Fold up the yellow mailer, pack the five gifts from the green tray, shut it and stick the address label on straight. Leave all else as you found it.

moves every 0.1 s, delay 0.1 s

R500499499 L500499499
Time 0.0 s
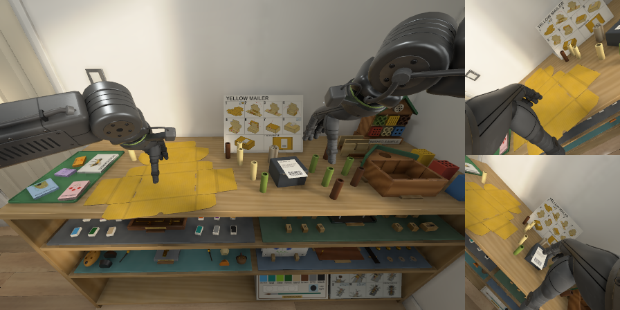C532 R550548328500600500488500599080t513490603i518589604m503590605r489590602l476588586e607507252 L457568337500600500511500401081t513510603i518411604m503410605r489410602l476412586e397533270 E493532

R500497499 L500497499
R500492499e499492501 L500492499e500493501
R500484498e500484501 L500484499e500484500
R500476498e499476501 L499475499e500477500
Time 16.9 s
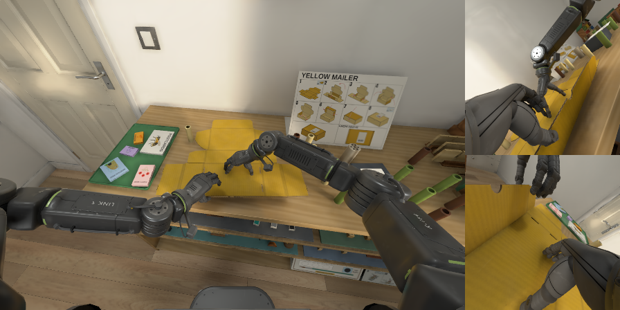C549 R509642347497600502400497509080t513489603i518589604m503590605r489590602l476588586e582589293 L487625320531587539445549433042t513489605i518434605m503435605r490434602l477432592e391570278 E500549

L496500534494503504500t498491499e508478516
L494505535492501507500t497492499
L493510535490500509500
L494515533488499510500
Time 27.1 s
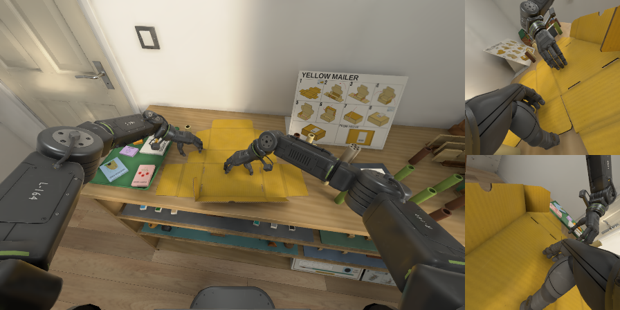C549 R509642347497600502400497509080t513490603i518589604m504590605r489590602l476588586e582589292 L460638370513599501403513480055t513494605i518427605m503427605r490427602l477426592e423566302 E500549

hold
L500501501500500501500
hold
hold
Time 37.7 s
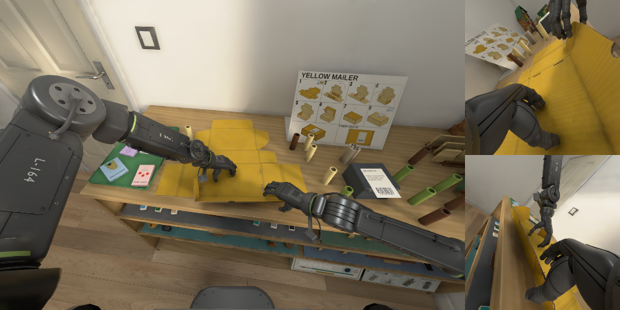C549 R536633312472593526432462563055t513505605i518573606m503573605r490574602l477575592e623584245 L495642341500600500409500459055t513495605i518428605m504428605r490427602l477426592e433543305 E500549

Lt499499500m499498501
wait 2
Li499497501m499498502
R499500501 Lt499498501
R499501502 Li499497500m499497502
hold
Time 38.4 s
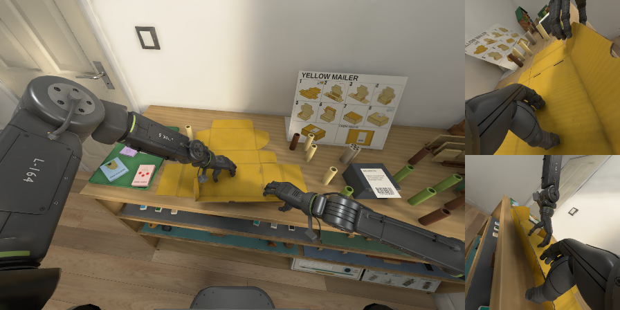C549 R536633312472593526432462563055t513505605i518573606m503573605r490574602l477575592e623584245 L495642341501600500409501459055t513495605i517426606m503427605r490427602l477426592e432544305 E500549

Lt499498500i500496499m500499501
L498510499t500489499i500503500m500502500
Lt501478497i500510500m500505499
Lt501471495i500514500m500507499
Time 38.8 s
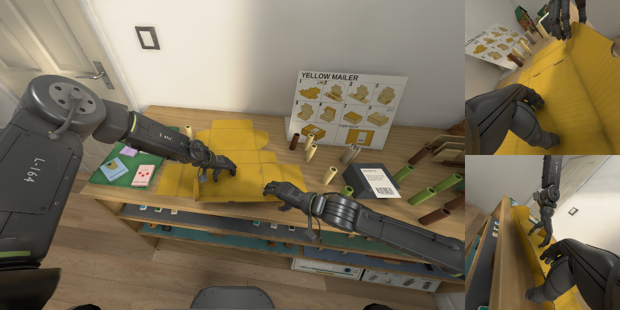C549 R536633312472593526432462563055t513505605i518573606m503573605r490574602l477575592e623584245 L495642341500600500409500459056t513495605i517425605m504428605r490427602l477426592e432543305 E500549

R500495505500496500500 Lt501477497i500511500m500505500
R503487514499488500500 Lt500486499i500510500m500500501
R504481525499483500500 Lt500506501i500505500m500496501
R502480536500482500500 Lt499518502i501502500r500503500l500502500
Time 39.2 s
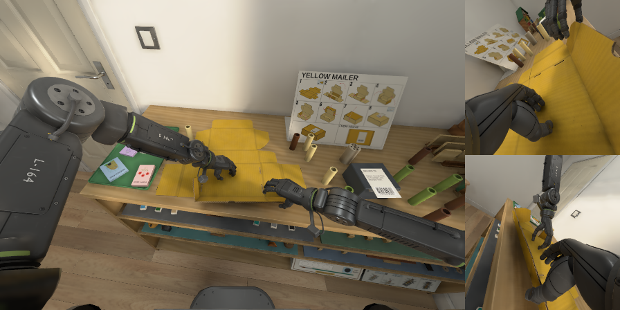C549 R537630316470593522425463555055t513505605i518573606m503573605r490574602l477575592e624577252 L495642341502600500409502459031t514475602i517429605m504434604r490427602l477426592e431544305 E500549

R498482541500483500500e490487537 Lt499523502i501499500m500492501r500500499l500499500
R495487531501488500500 Lt499526501i501498500m500491501r500499500
R495492516t498501499 Lt498528501i501498501m499490501r500498500
R497497504 Lt498530500i500497501m499491501
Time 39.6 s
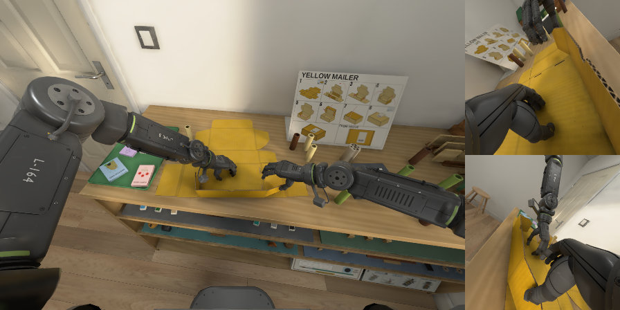C549 R536626326467593517417462542057t514503605i518573606m503573605r490574602l477575592e621574261 L495642341501600500409501459041t514482603i518429605m504428605r489426602l477426592e432544304 E500549

Lt498529499
Rt498503500 L498500500500500500500t498528497i500497500
Rt498503500 Lt498526497
Lt499504499m500500501
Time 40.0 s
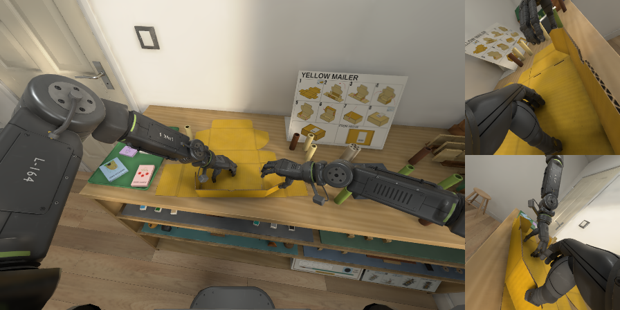C549 R536625326467593517417462542056t513504604i518573606m503573605r490574602l477575592e621574261 L495642341501600500409500459070t512507603i518426606m503422605r490426602l477426592e432543305 E500549

Rt499503500 L500500499t500487502m500501501
Lt501483502i500501500m500502501
Lt501488501m501503501
R497499501500498500500t500503501 L499501498m501503500
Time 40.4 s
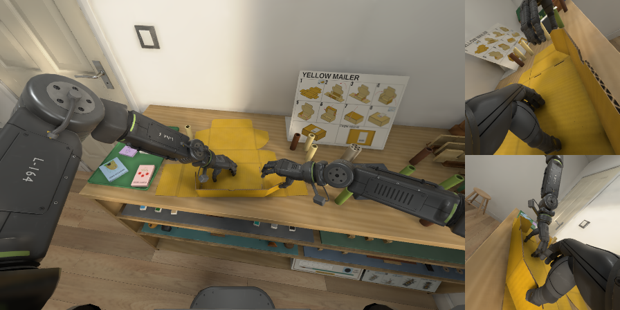C549 R536625326467593517417462542056t512505604i518573606m503573605r490574602l477575592e622573260 L495641341501600500409501458059t512497604i518426606m503423606r490426602l477426592e432543304 E500549

R489498508500491500500t500503501 L499506496m501503500
R480496514500484500500 L499509494500501501500m501504500
R471495513500480500500t500504500 L499510494
R466495507500480500500 Lm501504500
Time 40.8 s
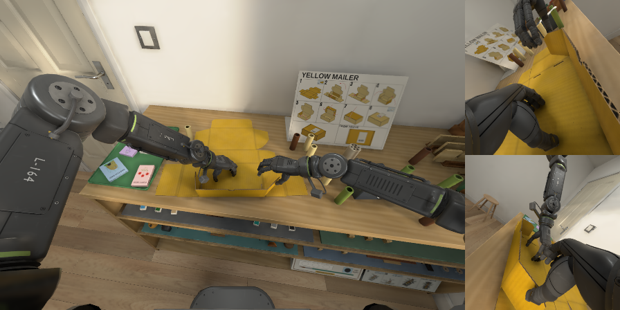C549 R532625329465593513413463532056t512505605i518573606m503573605r490574602l477575592e619576265 L495642341501600501409501458057t511495604i518427606m503424605r490426602l477426592e433543305 E500549

R465497497499482499500 Lm502504500
R466499489499485498500 Lt503498501m502505501
R469501483500490497500
R472503480500494497500t501502500e491499512
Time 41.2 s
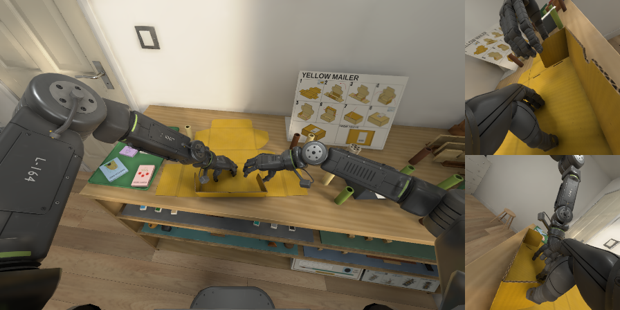C549 R519624327465593504407464511054t512507605i518573606m503573605r490574602l477575592e610581275 L496642341500600501409501459056t511495604i517427605m504426605r490426602l477426592e433542305 E500549

R477506478500497496500 Lt504498501
R481508478499499496500t501501500 Lm501504500
R486508479499500496500 Lt505498500
R491507483499500497500t501500500 Li501501499m501505500
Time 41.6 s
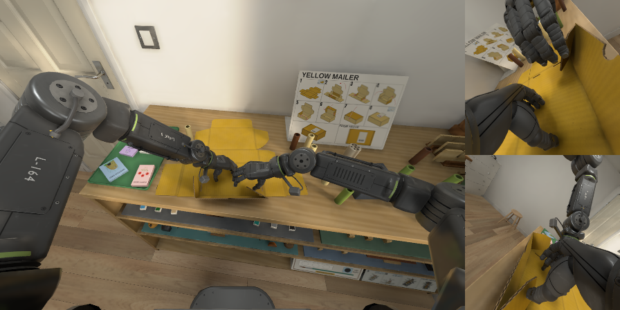C549 R513626320469595503406468509053t512507605i518573606m503573605r490574602l477575592e608580277 L496642341500600501409500459056t511495605i517427606m504426605r490426602l477426592e434542305 E500549

R495505489500500498500
R499501497t502500500 Lt506498501
R503493508500500501500 Lt506497501m500504501
R508486517500500502500t502499500 Li500500501
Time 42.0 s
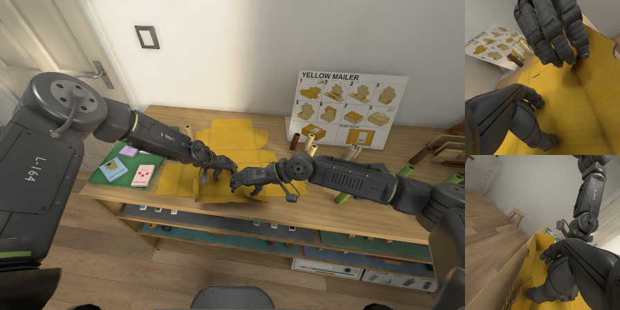C549 R512627318470595503405470509053t512507605i518573606m503573605r490574602l477575592e608580278 L496642341500600501409500459055t511495604i518428605m504427605r490426602l477426592e434542305 E500549

R513479522 Lt507497500
R518475521
R520472516t500499500 Lt508497500i499499500m500505501
R517473506500502500500t499500500 Lt508497501
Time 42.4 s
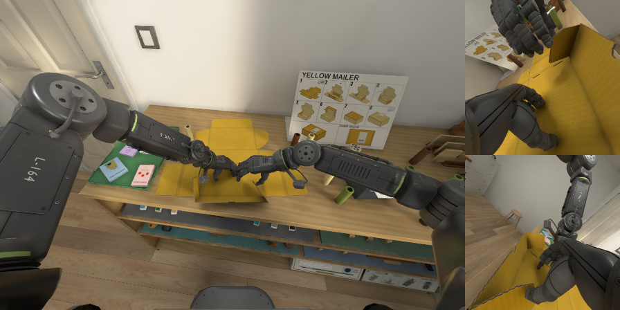C549 R517620324469595503405469509055t514506604i518573606m503573605r490574602l477575592e609578278 L496642341500600501409501459055t511495604i518427605m504426605r490426602l477426592e433542305 E500549

R506484486500511500500
R494498467500520501500t499500500 Lt509497501
R486509455501525502500 Lt509496501
R485514455501525503500e510519473
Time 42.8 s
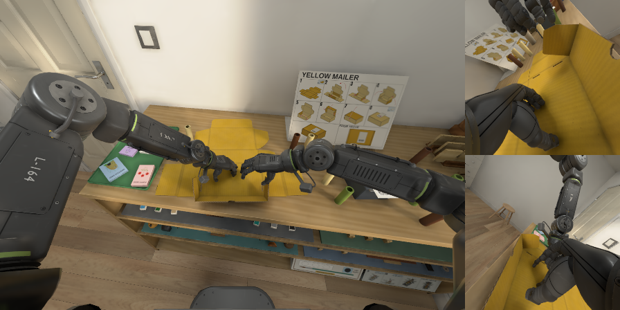C549 R518616317470595510409469527055t513506604i518573606m503573605r490574602l477575592e616573271 L496642341500600501409501459056t511495604i517427605m504427605r490426602l477426592e433542305 E500549

R489522465501526503500
R495528480500525502500 Lt510496500
R499528500501518502500 Lm499505501
R500522515
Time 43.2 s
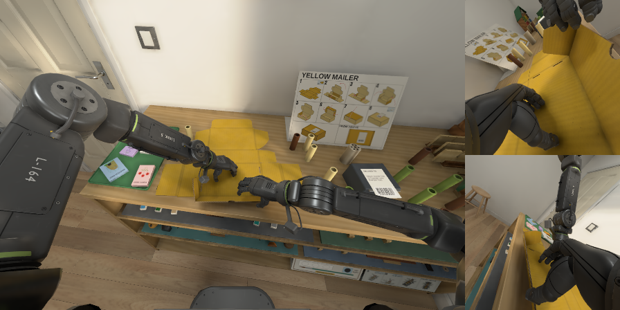C549 R516625309471594518421466552055t513506604i518573606m503573605r490574602l477575592e616586262 L496642341500600501409500460056t512495604i517427605m504427605r490426602l477426592e433543305 E500549

R500509524 Lt510496500
R500498526
R500491527
R499490526
